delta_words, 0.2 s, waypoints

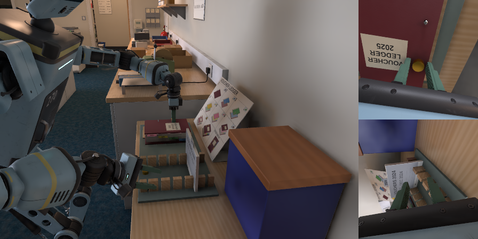R -74 476 608, 76 49 43, -31 85 -43, 40. L -26 519 1163, 0 100 0, -5 0 100, 34. Base. Camera 591, 0 41 91, 100 -1 0

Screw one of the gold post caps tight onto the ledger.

R right 0 L right 0 ccw 23
